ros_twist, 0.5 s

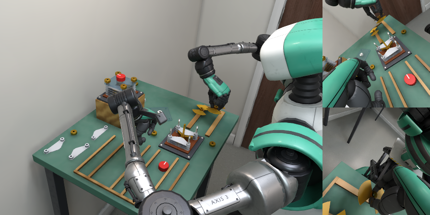R 347 -192 84, 1 1 -100, -100 2 -1, 3, tips 15 34 124, 16 59 125, 7 45 62, -10 43 56, -22 42 51. L 465 139 102, -1 0 -100, -3 100 0, 13, tips 18 -27 106, 17 -67 108, 7 -43 74, -10 -40 66, -22 -39 59. Base. Camera 127 748 709, 36 -74 -57, -87 -48 8

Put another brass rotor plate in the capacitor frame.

right_twist: {linear: {x: 0.066, y: 0.218, z: 0.053}, angular: {x: 0.00, y: -0.01, z: -0.02}}
right_gripper: {position: 0.000}
right_thumb: {thumb_x: 0.000, thumb_y: 0.000, thumb_z: 0.000}
right_index: {index_x: 0.000, index_y: 0.000, index_z: 0.000}
right_middle: {middle_x: 0.000, middle_y: 0.000, middle_z: 0.000}
right_ring: {ring_x: 0.000, ring_y: 0.000, ring_z: 0.000}
right_little: {little_x: 0.000, little_y: 0.000, little_z: 0.000}
left_twist: {linear: {x: 0.000, y: 0.000, z: 0.000}, angular: {x: 0.00, y: 0.00, z: 0.00}}
left_gripper: {position: 0.013}
left_thumb: {thumb_x: 0.000, thumb_y: 0.000, thumb_z: 0.000}
left_index: {index_x: 0.000, index_y: 0.000, index_z: 0.000}
left_middle: {middle_x: 0.000, middle_y: 0.000, middle_z: 0.000}
left_ring: {ring_x: 0.000, ring_y: 0.000, ring_z: 0.000}
left_little: {little_x: 0.000, little_y: 0.000, little_z: 0.000}
cmd_vel: {linear: {x: 0.000, y: 0.000}, angular: {z: 0.000}}
